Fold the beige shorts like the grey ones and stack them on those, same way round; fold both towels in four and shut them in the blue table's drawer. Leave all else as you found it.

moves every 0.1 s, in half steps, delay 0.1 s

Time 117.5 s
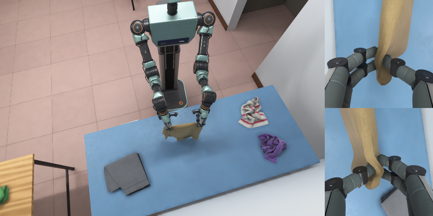C566 R500800345528587460500458409001t500488643i512505647m488507645e471775444 L549800352482587454478542588003t500513642i512492646m488493646e559775455

B519428516
B519428516
B520426517
B521425517
B521423518
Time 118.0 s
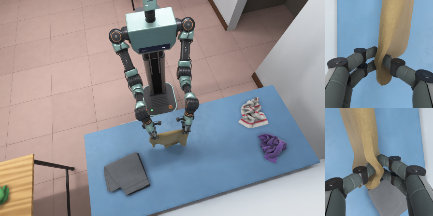C566 R475800330531587462506458409001t500488643i512505647m488507645e440775427 L524800339485587453472542586003t500513642i512492646m488493646e528775444

B521423518
B521423518
B520424517
B520424517
B520424517
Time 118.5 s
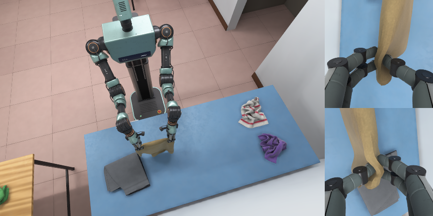C566 R450800312533587464511458410001t500488643i512505647m488506645e409775407 L498800325488587452467542585003t500512642i512492646m488493646e496775429

B520426517
B519427517
B519429517
B518433515
B518435515
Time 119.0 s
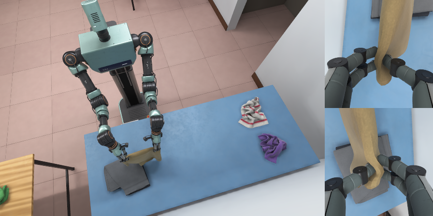C566 R427800294535587466517458411001t500488643i512505647m488506645e380775386 L474800309491587452462542582003t500513642i512492646m488493646e465775414

B516439514
B515442513
B515444513
B514447512
B513450511
